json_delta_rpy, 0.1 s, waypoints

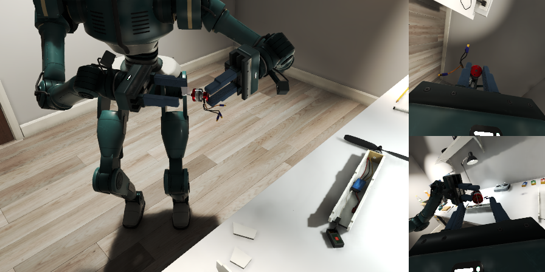R 506 211 292, 20 98 0, 96 -20 -18, 56. L 518 286 293, 64 -73 -23, 26 -8 96, 26. Camera 1127 288 631, -81 -2 -59, -3 100 0

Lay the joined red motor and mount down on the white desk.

{"right": {"position": {"x": -2.6, "y": -12.7, "z": 0.4}, "rotation": {"roll": 0.0, "pitch": 0.3, "yaw": 0.3}}, "left": {"position": {"x": 2.4, "y": 8.3, "z": -7.1}, "rotation": {"roll": -0.9, "pitch": 2.5, "yaw": 2.2}, "grip": 0.00}}
